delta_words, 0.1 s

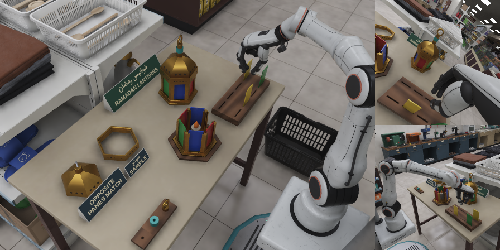R 293 893 1091, -1 100 -1, -84 -1 54, 14, tips 21 49 177, 34 84 178, 9 84 178, -14 57 94, -31 56 84. Base. Camera 1059, 4 75 66, 100 -5 0

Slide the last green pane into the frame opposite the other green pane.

R right 42 down 8 away 36 cw 1 tipright 1 open 1t500500500i500500500m500499500r500500499l500500500 B500500500
